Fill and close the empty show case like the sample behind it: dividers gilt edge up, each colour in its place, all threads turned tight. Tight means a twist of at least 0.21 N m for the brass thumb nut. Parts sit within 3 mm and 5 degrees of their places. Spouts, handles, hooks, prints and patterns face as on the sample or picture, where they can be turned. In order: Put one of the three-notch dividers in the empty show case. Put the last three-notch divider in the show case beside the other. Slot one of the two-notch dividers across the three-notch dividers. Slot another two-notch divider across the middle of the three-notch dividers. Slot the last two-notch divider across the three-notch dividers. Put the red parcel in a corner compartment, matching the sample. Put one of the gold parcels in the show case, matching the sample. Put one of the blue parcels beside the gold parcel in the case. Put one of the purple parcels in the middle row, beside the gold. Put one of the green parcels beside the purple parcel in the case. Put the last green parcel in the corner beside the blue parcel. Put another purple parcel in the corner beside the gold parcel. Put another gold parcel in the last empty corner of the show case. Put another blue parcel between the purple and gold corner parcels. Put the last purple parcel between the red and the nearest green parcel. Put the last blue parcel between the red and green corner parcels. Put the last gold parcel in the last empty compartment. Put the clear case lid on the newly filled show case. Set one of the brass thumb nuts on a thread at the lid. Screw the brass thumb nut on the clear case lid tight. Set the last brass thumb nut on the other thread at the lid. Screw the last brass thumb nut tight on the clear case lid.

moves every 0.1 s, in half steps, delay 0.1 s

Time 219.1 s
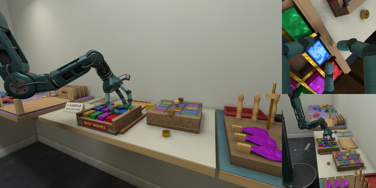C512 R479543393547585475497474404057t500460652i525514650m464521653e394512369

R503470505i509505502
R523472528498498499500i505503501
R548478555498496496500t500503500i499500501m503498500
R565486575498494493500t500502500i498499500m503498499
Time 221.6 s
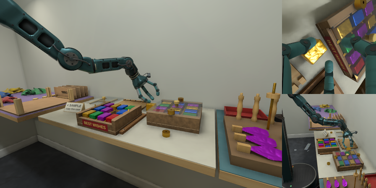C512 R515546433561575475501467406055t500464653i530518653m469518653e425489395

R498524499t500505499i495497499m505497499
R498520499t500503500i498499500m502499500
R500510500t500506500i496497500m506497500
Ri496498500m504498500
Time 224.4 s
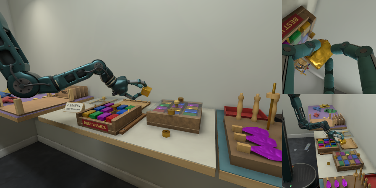C512 R498528421583523550508405530028t500473652i511506647m476514652e392512370

R477496480443448490500
R479496482441448494500
R478496483442448497500
R478496483443448498500
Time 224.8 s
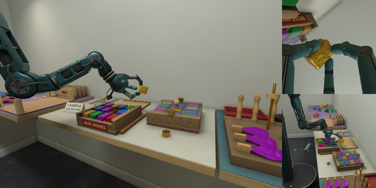C512 R492527417562544565484426565028t500473652i511506647m476514652e396511370

R478496483445446500500
R476498485444446504500
R476498485442446505500
R476496485444446507500
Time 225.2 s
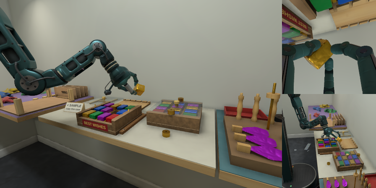C512 R486527413536572560455457578028t500473652i511506647m476514652e404508373

R476496485445446511500
R473498485446448514500
R473500485444446515500
R472502484445446518500
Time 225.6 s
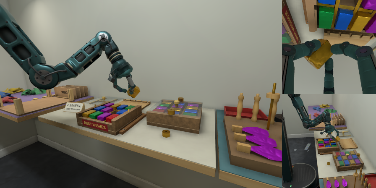C512 R480528409509594534428482567028t500473652i511506647m476514652e411504379

R471502485448448521500
R469504484448448523500
R466508481448448526500
R466514481449448528500
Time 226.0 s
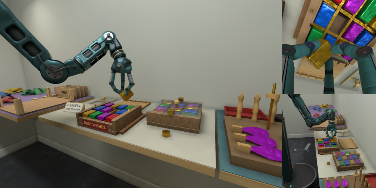C512 R473529404487599494409490539028t500473652i511506647m476514652e414500386

R466522481451450532500
R468530482453454536500
R476540487461466532500
R490546494473478525500
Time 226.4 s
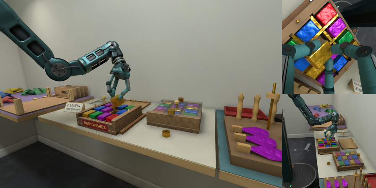C512 R466534399473584453404476511028t500473652i511506647m476514652e413499391

R497530497488490514500
hold
R500500500500500500500
hold
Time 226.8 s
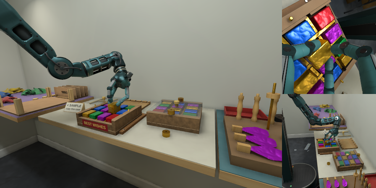C512 R465539399470577444406468507028t500473652i511506647m476514652e414498393

hold
hold
hold
R500502500
R500504500501502498500
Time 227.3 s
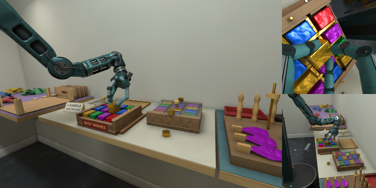C512 R465539399470577444406468507028t500473652i511506647m476514652e414498393

R500506500
R500510500
R500514500
R500516500
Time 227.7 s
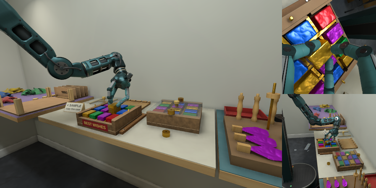C512 R465541399470577444405468508028t500473652i511506647m476514652e413498392

R500514500
R500512500
hold
R500502500
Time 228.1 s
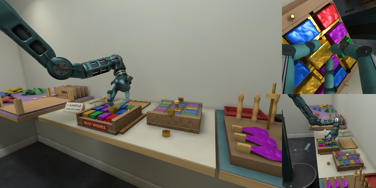C512 R465544399469577444405468508028t500473652i511506647m476514652e413499392

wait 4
R499498502
hold
hold
Rm515493493
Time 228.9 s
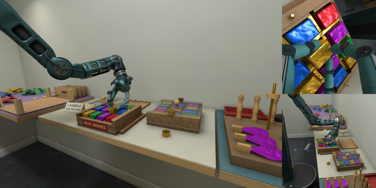C512 R465544399470577444405468508028t500473652i511506647m476514652e413499392

Rm515493493
Rm515493493
Rt500506498m508496497
Rt500501500m500500501
Rt500499500i501501500m499501500
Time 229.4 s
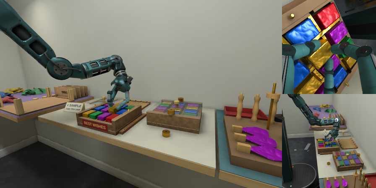C512 R465544399470577444405468508028t500473652i511506647m476514652e413499392

Rt500498500i502501500m499501500
Ri503501500m499501499
hold
hold
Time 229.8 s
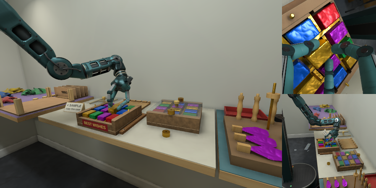C512 R465544399470577444405468508033t500471653i513508647m474515652e413499392

Ri507504503m501500500
R498498499t500497500i511507505m499501501
R498494499i512507505
R500486500t500498500i509505503
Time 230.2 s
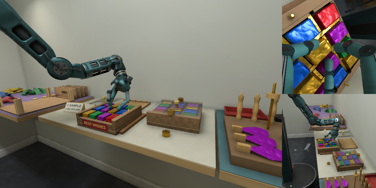C512 R465543399470577444405469508040t500469653i520512650m473516652e413499392

R500476500
R493468518501500498500
R479466548505500497500
R467472577510500495500t500505500i497498501m505497500
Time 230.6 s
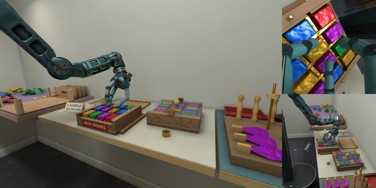C512 R463538401470578445405469507046t500468653i527515652m473516653e413498395

R458484594514502493500
R456492602518500492500t500505500i496498500
R456496602519500490500t500503499i496498498m504497498
R456498602520500489500t500507498i492495497m508495497
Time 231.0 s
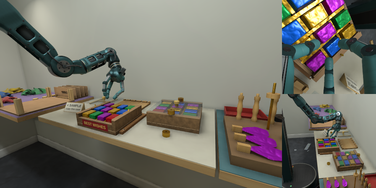C512 R455535422475585454403474504037t500473653i524514653m477513653e408496403

R456498602523500488500t500501500i499500500m501500500
R456498602526500488500m498501501
R455498604526500488500t500497501
R456500602523500488500
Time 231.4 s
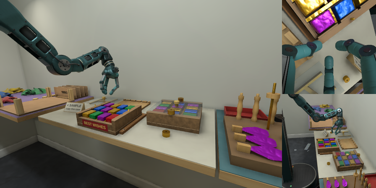C512 R446535445484594470401483500032t500475652i521512652m479512652e403494410

R455500601523500488500
R456498602523500488500
R456500602523500488500
R456500602520500489500
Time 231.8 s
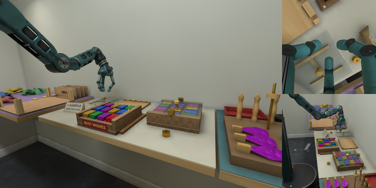C512 R435535471493599488400493498034t500474652i522513652m478513652e397490418

R456500602519500490500
R460498592515500492500
R468500573510500495500
R479500548507500498500
